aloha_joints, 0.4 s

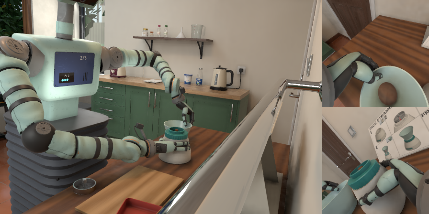R joints 51 18 -69 76 -99 -9 -122, 479 162 72, -16 98 -12, 99 16 0, 81, tips 13 -13 102, 18 94 101, 4 99 99. L joints 19 93 -36 124 65 -61 150, 427 374 82, 29 -51 -81, -43 -82 37, 6, tips 13 -30 104, 18 -50 104, 4 -48 105. Torso joints 250. Base. Camera 919 -658 417, -52 83 -22, 84 54 6
[0.331, 1.617, -0.631, 2.170, 1.127, -1.061, 2.619, 0.08, 0.013, -0.030, 0.104, 0.018, -0.050, 0.104, 0.004, -0.048, 0.105, 0.882, 0.313, -1.203, 1.325, -1.730, -0.164, -2.127, 1.00, 0.013, -0.013, 0.102, 0.018, 0.094, 0.101, 0.004, 0.099, 0.099, 0.250, 0.000, 0.000, 0.000]

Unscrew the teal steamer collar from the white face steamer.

[0.380, 1.715, -0.599, 2.183, 1.234, -1.014, 2.392, 0.74, 0.012, -0.001, 0.104, 0.018, -0.079, 0.105, 0.004, -0.077, 0.105, 0.881, 0.309, -1.204, 1.321, -1.732, -0.168, -2.129, 1.00, 0.012, 0.025, 0.104, 0.017, 0.069, 0.106, 0.004, 0.088, 0.102, 0.250, 0.000, 0.000, 0.000]
